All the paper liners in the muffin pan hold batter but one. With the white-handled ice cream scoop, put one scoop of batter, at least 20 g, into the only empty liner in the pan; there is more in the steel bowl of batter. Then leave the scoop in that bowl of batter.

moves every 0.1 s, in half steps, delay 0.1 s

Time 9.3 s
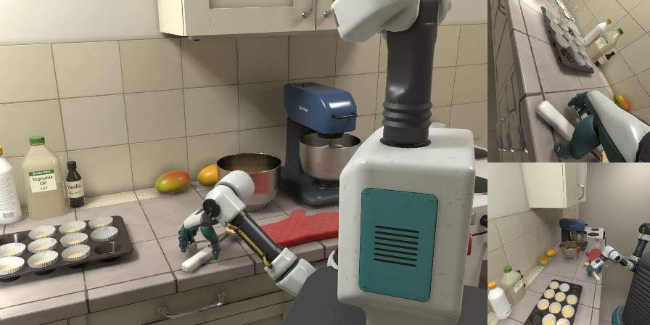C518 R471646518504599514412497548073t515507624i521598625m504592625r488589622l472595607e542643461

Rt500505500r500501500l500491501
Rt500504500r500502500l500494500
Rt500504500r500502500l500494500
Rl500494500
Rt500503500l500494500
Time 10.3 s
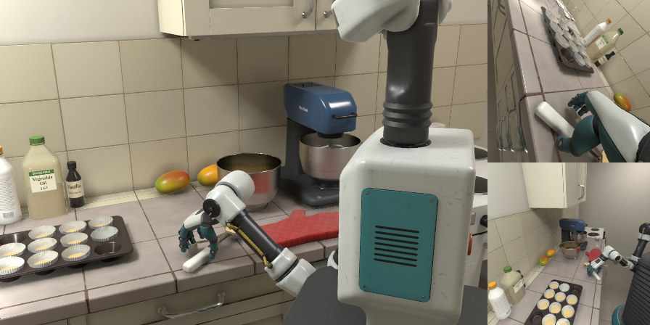C518 R471646518504599514412497548064t515517624i521598625m504594625r488589622l472570609e542643461

Rt499502500i500495500m500495500l501497499
Rt499501501i500497500m500495500r500495500l501498499
Ri500496500m500495500r500501500
Rt500502500i500496500m500495500l500498499
Rt500503500m500495500l500497500
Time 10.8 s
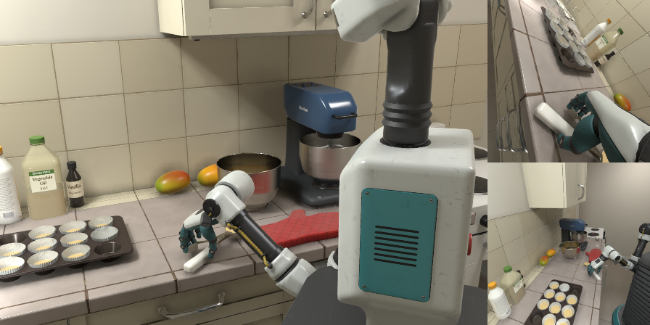C518 R471646518504599514412497548054t515520625i521591626m504587625r488586622l473581609e542643461

Rt501507498i500497500m500498499r500499500l500506500
Rt502522494i499490500m500495499r500497500
Rt504535488i499482500m500491499r500495500
Rt504533488i499481499m500489499r500495500
Rt503525490i499479497m500485497r500495500l500497500
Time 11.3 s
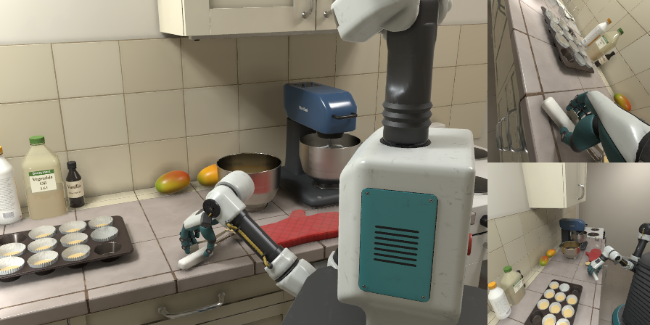C518 R471646518504599514412497548030t516538620i521583626m504582625r488583622l472586609e542643461

Rt501517493i500479496m500484496r500494499l500493500
Rt501518493i500479496m501484496l500493500
Rt500518494i500481497m501485497r500495499l500494500
Rt499513496i499488498m501490498
Rt499515494i499490498r500498500
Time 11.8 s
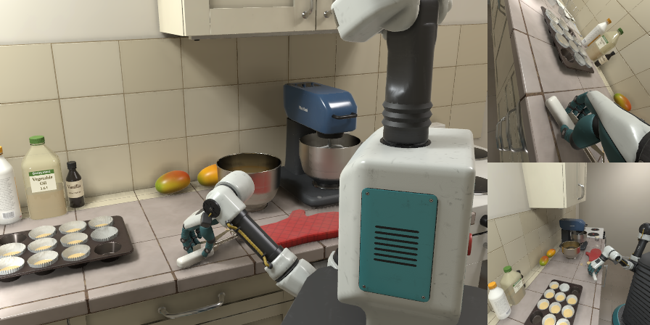C518 R471646518504599514412497548025t517536622i522576625m504575624r487577621l472577610e542643461

Rt499517493m501493498
Rt498509497i500498500m500497500r500497501l500498500
Rt499515498i500493501m500492502r499493502
hold
Rt500514498
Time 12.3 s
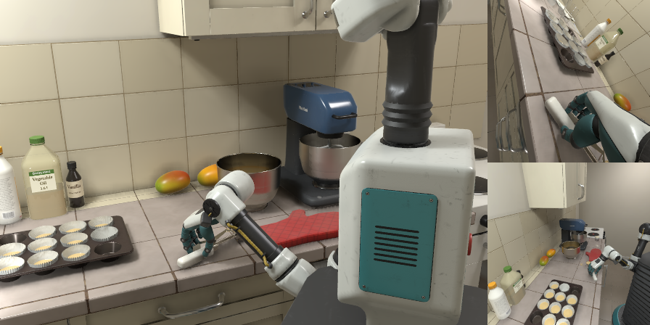C518 R471646518504599514412497548026t515536624i522577626m504576627r486575623l472575610e542643461

Ri500493500r500495500
R501502498r501496500
Ri500493500r501497500
hold
hold
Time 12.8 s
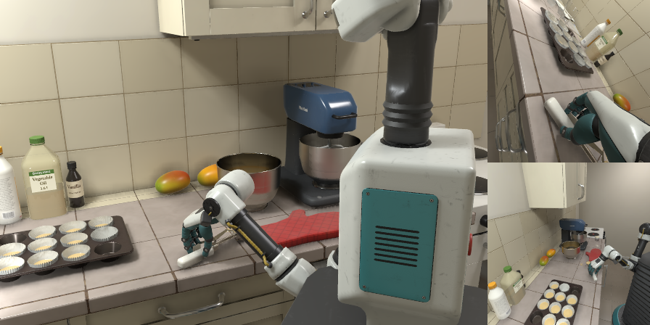C518 R471646518504599514412497548026t516535625i522576627m503575628r486575624l472575610e542643462

hold
R501496498
R501490498
R501478498500500496500
R499464497497500492500
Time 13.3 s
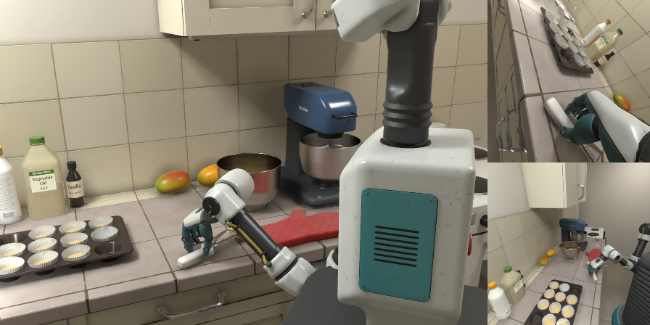C518 R471645518505599514412497548026t516534626i522576628m503575628r486574624l472575610e541643462

R497452496497500489500
R497446496497500489500
R499446497497500492500
R501454498498500495500
R503466499
